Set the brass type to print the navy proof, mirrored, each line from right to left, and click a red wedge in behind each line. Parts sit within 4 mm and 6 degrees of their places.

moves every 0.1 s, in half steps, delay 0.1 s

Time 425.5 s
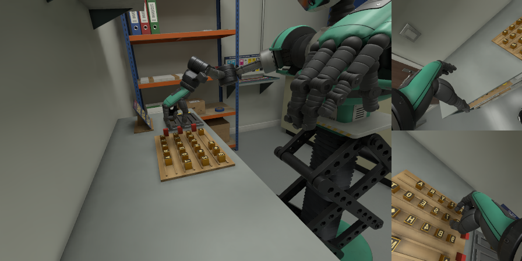C522 R479560410499600500403499474016t515525624i515568626m507543574r490540566l478540559e537530493 L546522311500600500598500520096t515512623i521394624m504394625r488393622l472396602e648500293

R507524465
R504522488
hold
hold
hold
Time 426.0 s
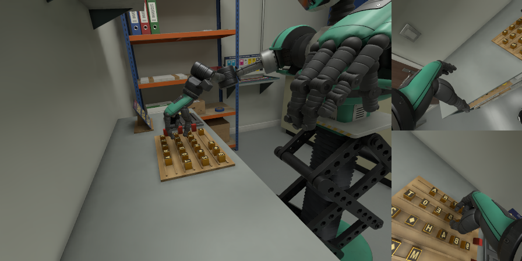C522 R481564401499600500403499474016t515525624i515568626m507543574r490540566l478540559e535531486 L546522312500600500598500520096t515512623i521394624m504394625r488393622l472396602e648500293

R500514500501498498500
R499530502
R499538502
R499532502
R500520500
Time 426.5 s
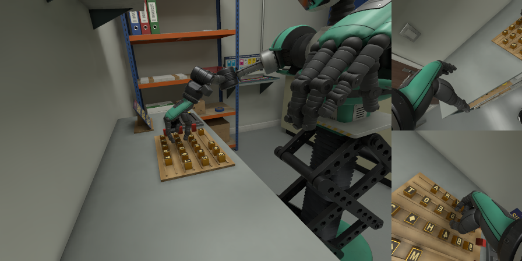C522 R480569401500600500404500473016t515525624i515568626m507543574r490540566l478540559e536533486 L546522311500600500598500520096t515512623i521394624m504394625r488393622l472396602e648500293

hold
hold
hold
Rt500504501i500494500
hold
Rt500505500i500493500
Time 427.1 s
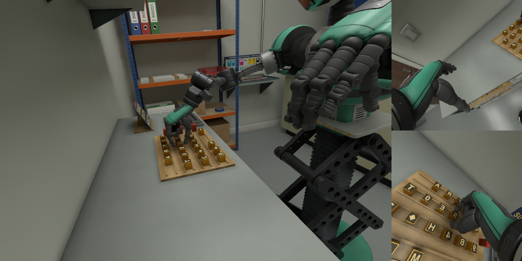C522 R480572401500600500404500473013t515527625i515565626m507543574r490540566l478540559e536534486 L546522311500600500598500520096t515512623i521394624m504394625r488393622l472396602e648500293

Rt500506500i500493500
Rt500506500i501493500
Rt501505498i501494498
Rt501512496i502488495m500500498r500500498l501500498
Rt502518494i503483493m500500497r500500497
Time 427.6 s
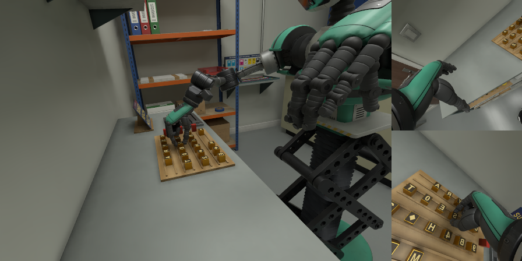C522 R480572401500600500404500473007t515530625i515561626m507543574r490540566l478540559e536534486 L546522311500600500598500520096t515512623i521394624m504394625r488393622l472396602e648500293

R500486500t502518494i503483493m500500497l501500497
R500462500m500500497r500500497
R499438506m500500497r500500497l500500498
R498428517m500500497r500500497l500500498
R491438543e500470534
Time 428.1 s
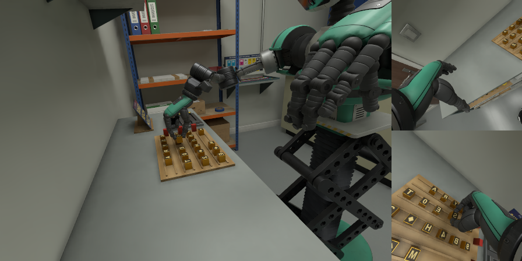C522 R480564402500600500404500473006t515531624i516560625m507544569r491540561l479540555e536532486 L546522311500600500598500520096t515512623i521394624m504394625r488393622l472396602e648500293

R483460575499500502500m500500497r500500497l500501498e511478560
R477482603e523488580
R477494612m500500497l500501498e531494582
R476498614m500500497r499501498l500501498e535492579
R476500614502502501500e540490575
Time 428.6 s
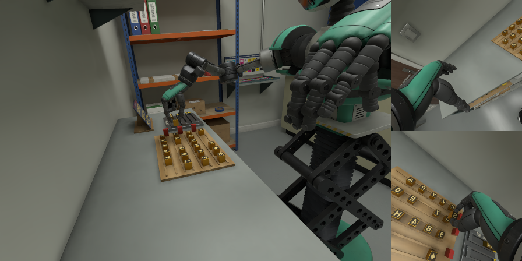C522 R475556423499600500404499474006t515531624i516560625m507544565r491540558l479541552e539527501 L546522312500600500598500520096t515512623i521394624m504394625r488393622l472396602e648500293

R476500614e542488570
R474498613m500501499r500502499e543486564
R476500614e545484560
R476502614e544484555
R477504608e541484547
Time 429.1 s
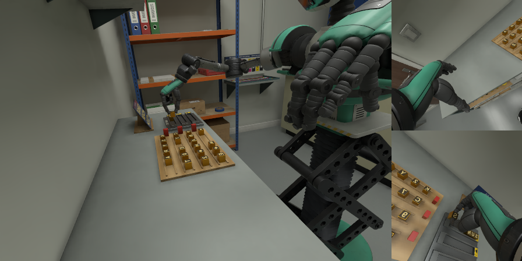C522 R469557452498600501403498474007t515531624i516560625m507545563r490542556l478541551e550524519 L546522312500600500598500520096t515512623i521394624m504394625r488393622l472396602e648500293

R477514599501502503500
R484522573
R492534541
R497528514
R498516504
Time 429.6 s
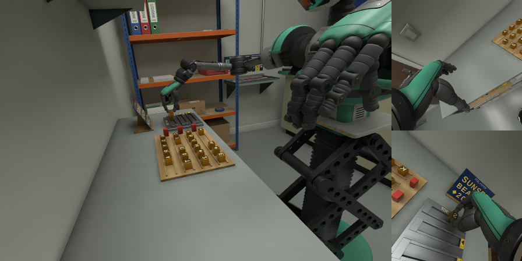C522 R465562471497600501403497475007t515531624i516560625m507545563r490542556l478541551e558522527 L546522312500600500598500520096t515512623i521394624m504394625r488393622l472396602e648500293

hold
hold
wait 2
R501506498500498500500
R501512498500496500500
R500518500
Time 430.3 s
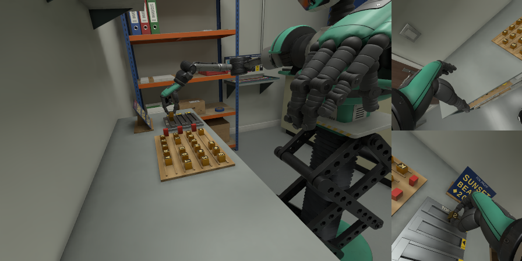C522 R465563471497600501403497475007t515531624i516560625m507545563r490542556l478541551e558523527 L546522312500600500598500520096t515512623i521394624m504394625r488393622l472396602e648500293

R500518500
R502518501
R502516501
R501514503
R498514504
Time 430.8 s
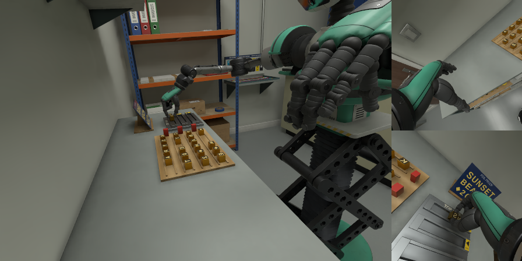C522 R465568471497600501404497474007t515531624i516560625m507545563r490542556l478541551e559524527 L546522312500600500598500520096t515512623i521394624m504394625r488393622l472396602e648500293

hold
hold
R502498501
hold
R500500500t501513497i502487496
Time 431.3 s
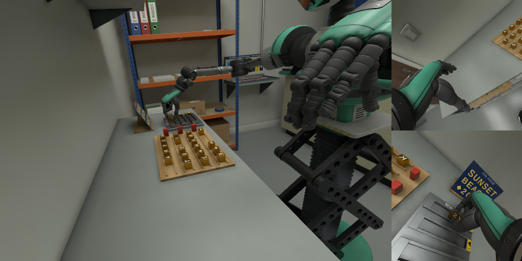C522 R465570472497600501404497474006t515531624i516560625m507545563r490542556l478541551e559524527 L546522311500600500598500520096t515512623i521394624m504394625r488393622l472396602e648500293

Rt500504499i500495499
R500502500t500499500i500501500
Rt500499500i500501500
Rt500498500i500501500
R502498501t500498500i500502500
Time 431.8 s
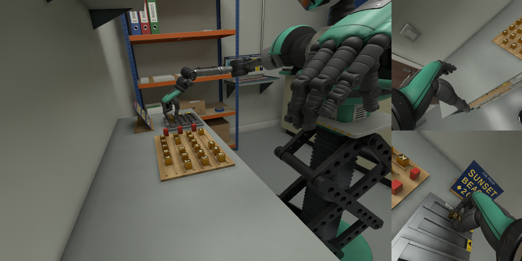C522 R465570472497600501404497474009t515529624i515562626m507545563r490542556l478541551e559525527 L546522311500600500598500520096t515512623i521394624m504394625r488393622l472396602e648500293

R502494501t500495500i500506500m500500502r500499501l500499501
R500476500t500497500r500497503l500499504
R500456496m500499507r500499506l500499503
R505446478m499500506r500499505l501499506
R511452454m499500506
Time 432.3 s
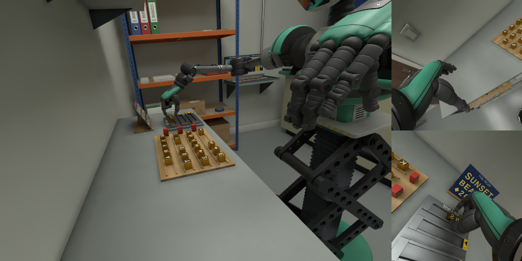C522 R465565471497600501404497474016t515525624i515568626m507544568r490540561l478540555e559524527 L546522312500600500598500520096t515512623i521394624m504394625r488393622l472396602e648500293

R517468425m500500502r500500502l501499504
R522486403499500497500m500500502r500500502l500500502e464508465
R525496393m500500502r500500502l500500501e460510456
R525500393r500500502e458514451
R525502393m500500502e459516445
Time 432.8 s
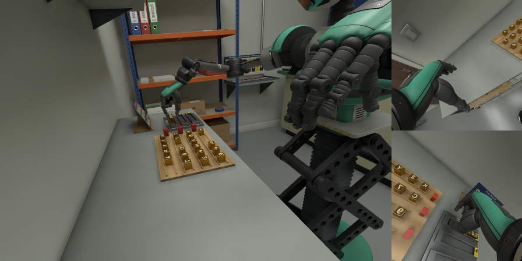C522 R470559450498600500404498474016t515525624i515569626m506544572r490540564l479539559e551524520 L546522311500600500598500520096t515512623i521394624m504394625r488393622l472396602e648500293

R525502393e459516440
R525498393r500500501e460512434
R525502393501500498500e460514429
R525502393e463510424
R525502393e467508421
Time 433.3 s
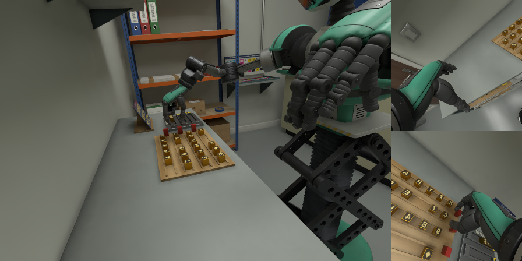C522 R476560422499600501404499474016t515525624i515569626m506544574r490540566l479539559e541528504 L546522312500600500598500520096t515512623i521394624m504394625r488393622l472396602e648499293

R525500393498500499500e472506420
R524502395e476504417
R522502403
R520506415
R515518442
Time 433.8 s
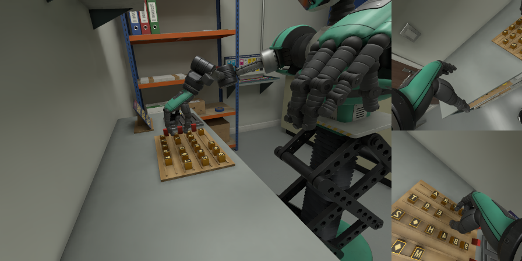C522 R482561396500600500403500474016t515525624i515569626m506544574r490540566l479539559e534529484 L546522311500600500598500520096t515512623i521394624m504394625r488393622l472396602e648500293

R509524471
R502520492
R501506498
hold
hold
R500516500
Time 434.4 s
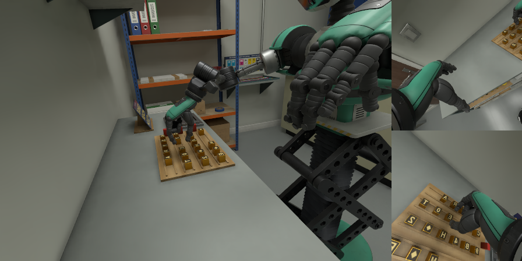C522 R483564390500600500403500474016t515525624i515569626m506544574r490540566l479539559e534531477 L546522312500600500598500520096t515512623i521394624m504394625r488393622l472396602e648500293

R500532500
R500538500
R500530500
R500520500
hold
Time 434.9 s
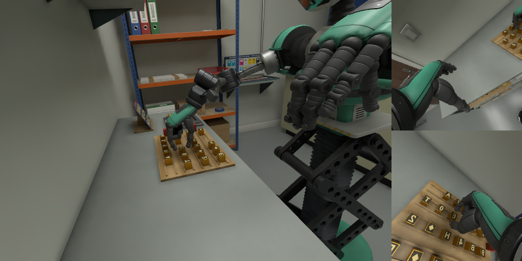C522 R483571390500600500404500474016t515525624i515569626m506544574r490540566l479539559e535534477 L546522311500600500598500520096t515512623i521394624m504394625r488393622l472396602e648500293

hold
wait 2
Rt500503500i499496500
Rt500505500i500493500
Rt500505500i500493500
Rt500505500i501493500
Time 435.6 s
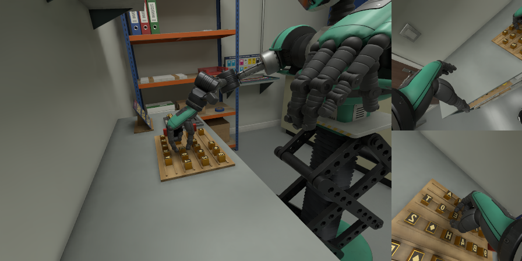C522 R483572390500600500404500474010t515528624i515564626m506544574r490540566l479539559e535535477 L546522311500600500598500520096t515512623i521394624m504394625r488393622l472396602e648500293

Rt500504500i500495500
Rt501504499i501494498
Rt501510497i502488496m500500498r500501498l500500498
Rt502517494i503482493m500500497r500500497
R500496500t502518494m500500497r500500497l501500497
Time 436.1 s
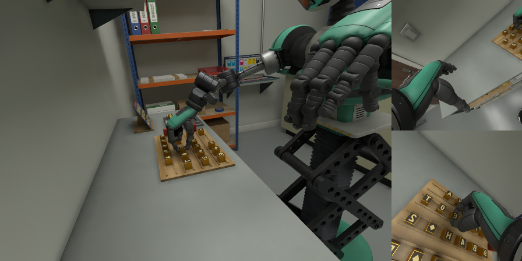C522 R483572390500600500404500474007t515530625i516560626m506544573r490540565l479539558e535535477 L546522311500600500598500520096t515512623i521394624m504394625r488393622l472396602e648500293

R502476501t501519494i503482493m500500497r500500497
R501452503m500500497r500500497l501501498
R497434510t501518494m500500497r500500497l500500498e490468506
R495432522m500500497r500500497l500500498e490466515
R489446551
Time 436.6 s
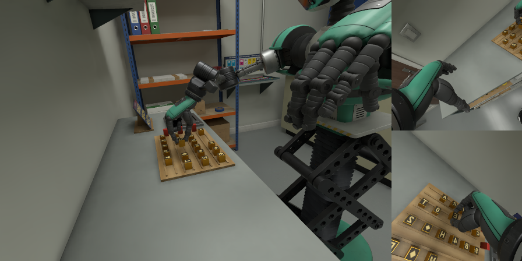C522 R483562391499600500403499474006t515531624i516560626m506544568r490540560l479540555e534531477 L546522311500600500598500520096t515512623i521394624m504394625r488393622l472396602e648499293

R482468581t502518494m500500497r500501497l500501498
R476486601
R477496608500500500500m500500497l500501498
R477500608r499501499
R477500608e531490582
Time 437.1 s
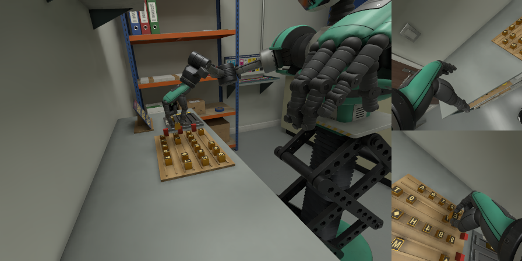C522 R478556413499600500403499474006t515531624i516560626m507545564r491541557l479541552e536529493 L546522312500600500598500520096t515512623i521394624m504394625r488393622l472396602e648500293

R477500608e534486577
R477500608502500501500m500501499r500501499l500501499e537486571
R477500608e540488566
R475500607e540486562
R475498607500502500500
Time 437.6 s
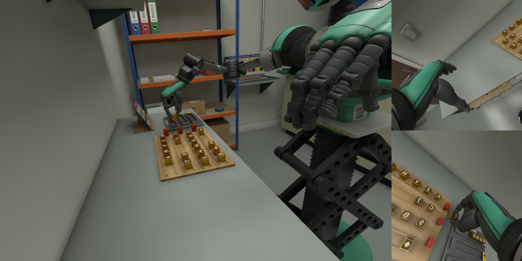C522 R472557441498600501404499474007t515531624i516560626m507546563r490542556l478542551e546526513 L546522311500600500598500520096t515512623i521394624m504394625r488393622l472396602e648500293

R476502605
R479510595
R484520582
R491528552
R494532524
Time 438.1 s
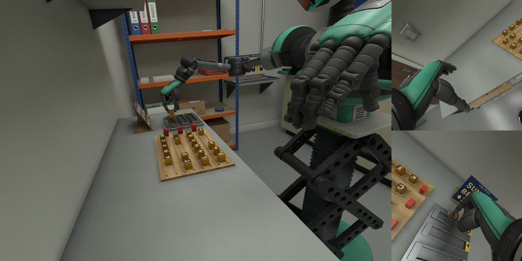C522 R467559465498600501403498474007t515531624i516560626m507546563r490542556l478542551e555523524 L546522312500600500598500520096t515512623i521394624m504394625r488393622l472396602e648500293

R498524504
R500508500
hold
hold
hold
hold
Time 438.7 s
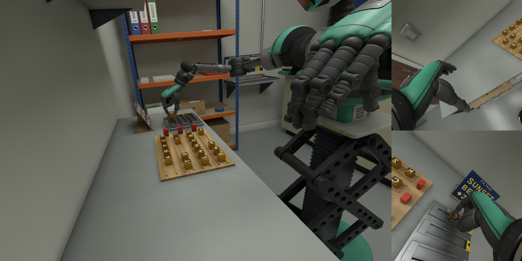C522 R466563466498600501403498474007t515531624i516560626m507546563r490542556l478542551e557524525 L546522312500600500598500520096t515512623i521394624m504394625r488393622l472396602e648500293

R500508500
R498518499
R500524500
R500522500
R499520502
R498518504
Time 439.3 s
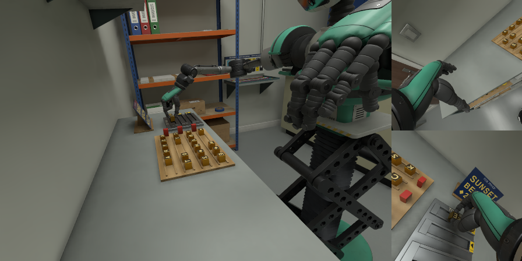C522 R466567466498600501403499474007t515531624i516560626m507546563r490542556l478542551e557525525 L546522312500600500598500520096t515512623i521394624m504394625r488393622l472396602e648500293

R500512504t503518495r500501500
hold
hold
hold
R500502500t501509497i501491497
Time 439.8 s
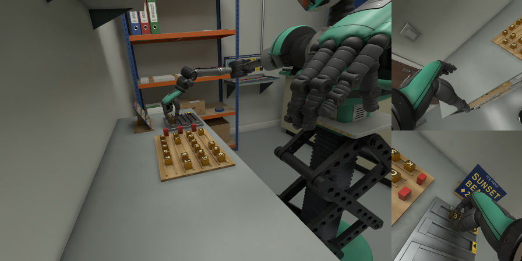C522 R466570466498600501403498474007t515531625i516560626m507546563r490543556l478542551e557526525 L546522311500600500598500520096t515512623i521394624m504394625r488393622l472396602e648500293

Rt499500500i500499500
Rt500499500i500501500
Rt500499500i500502500
Rt501498500i500502500
R500494500t500498500i499502500
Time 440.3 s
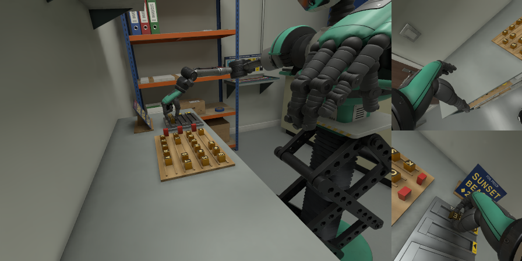C522 R466570466498600501403499474010t515528625i515562626m507546563r490543556l478542551e557526525 L546522311500600500598500520096t515512623i521394624m504394625r488393622l472396602e648500293

R500474500t500495500i499507500m500498503r500498503l500499503
R501454494t500497500m500499503r500497504
R507444474t500499500i500504500m500500505r500500505l501498506
R515452447m500500504r500499503l500499503e481488485
R519468417m500497505r500500502l500500503
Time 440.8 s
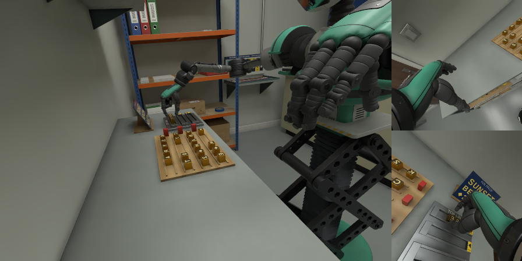C522 R467562463498600501403498474017t515525625i515569626m507544567r490541561l478540556e556525525 L546522312500600500598500520096t515512623i521394624m504394625r488393622l472396602e648500293

R524488399m500498504r500500502l500500502
R528500388m500499504r500500502
R526500387r500500502
R526500387r500500502l500500501
R527500390m499501501r500500502
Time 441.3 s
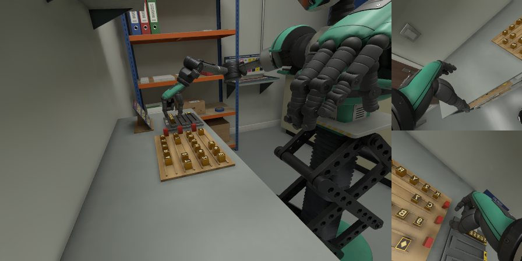C522 R473559437498600501403499474015t515525625i515569626m507542573r490541564l478540558e547527514 L546522312500600500598500520096t515512623i521394624m504394625r488393622l472396602e648500293

R527500390e461508428
R527500390498498499500m500501501l501499501e463504424
R528502388m500501501e468504420
R527502390
R528500388500500500500
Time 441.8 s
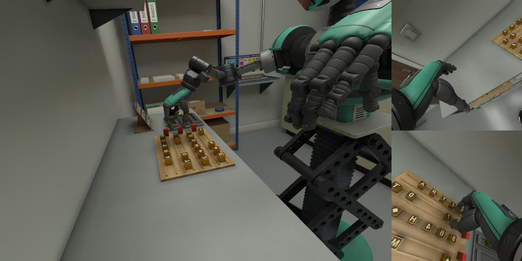C522 R480560408499600500404499474016t515525625i515569626m506543574r490541566l479539560e537530495 L546522311500600500598500520096t515512623i521394624m504394625r488393622l472396602e648500293

R528500388
R528500388
R526500391e493492406
R525502398e497488410
R523506410
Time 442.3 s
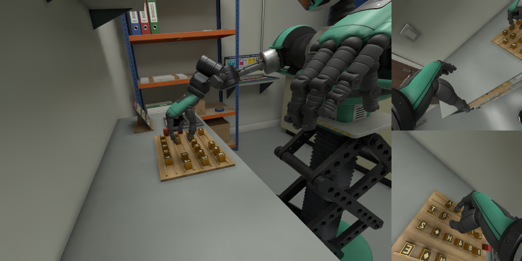C522 R486560380500600501404500474016t515525625i515569626m506543574r490541566l479539560e533530470 L546522311500600500598500520096t515512623i521394624m504394625r488393622l472396602e648500293

R517516439
R508524468498500499500
R503520490
hold
hold
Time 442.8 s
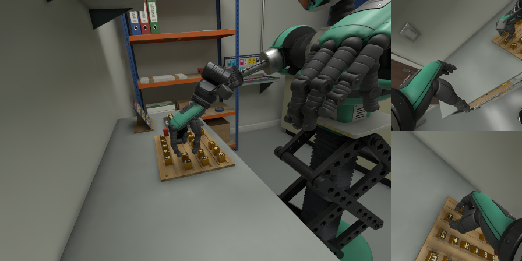C522 R489564369500600500404500474016t515525625i515569626m506543574r490541566l479539560e534530457 L546522311500600500598500520096t515512623i521394624m504394625r488393622l472396602e648500293

hold
R498516499
R497530501
R497538501
R499532502
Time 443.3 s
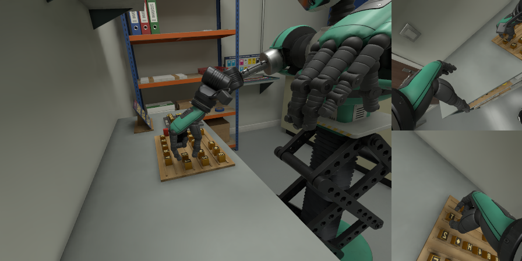C522 R489568369500600500404500474016t515525625i515569626m506543574r490541566l479539560e535531458 L546522311500600500598500520096t515512623i521394624m504394625r488393622l472396602e648500293

R500520500
hold
hold
R502500501
Rt500504500i500495500
Rt500506500i500493500
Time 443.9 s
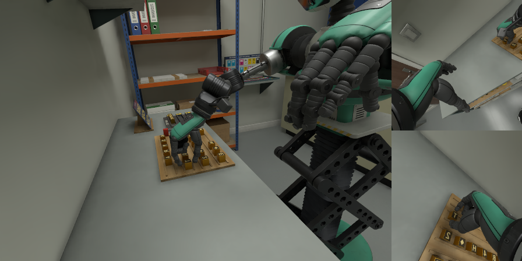C522 R489572369500600500404500474016t515525625i515569626m506543574r490541566l479539560e535533458 L546522311500600500598500520096t515512623i521394624m504394625r488393622l472396602e648500293

Rt500506500i501492500
Rt500505500i501492500
Rt500501499i500496499
Rt500508498i501491497m500500499l500500499
Rt501515495i502486494m500500497r500500497l500500497
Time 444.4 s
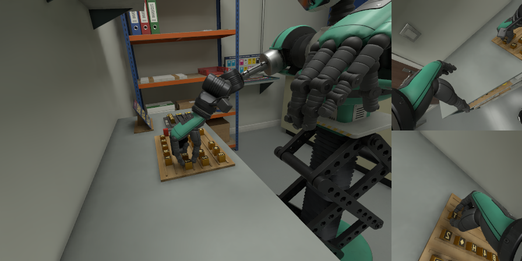C522 R489572369500600500404500474008t515529625i515561626m506544574r490541566l479539560e535533458 L546522311500600500598500520096t515512623i521394624m504394625r488393622l472396602e648500293

Rt502520494i503483494l501500497
R500494500m500500497r500500497
R500474500m500500497r500500497l501501498
R499450502i503483494m500500497l500500498
R499432511m500500497r500500497l500500498e489468508
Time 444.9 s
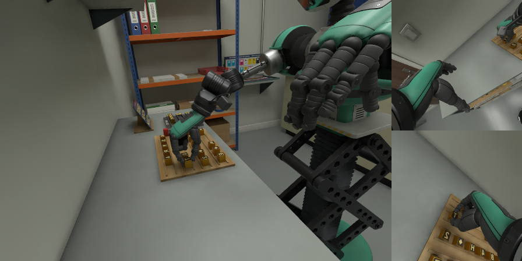C522 R489569369500600500403500474006t515531624i516561626m506544570r490541561l479540556e535533458 L546522311500600500598500520096t515512623i521394624m504394625r488393622l472396602e648500293

R495430527m500500497r500500497l500500498
R487448559
R480472589500500500500i502482493m500500497r499501498l500501498
R474488609
R474496613m500500497r500501498e504504599
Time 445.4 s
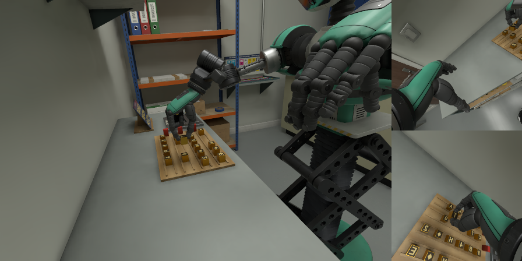C522 R486556382499600500404499474006t515531625i516561626m506544565r490541558l479540552e533528467 L546522311500600500598500520096t515512623i521394624m504394625r488393622l472396602e648500293

R474500613502500501500e509500598
R475500611t502518494i503483494m500501498r500501499l500501499e518500595
R475500611e524500592
R474500613e528496589
R474500613e532494585
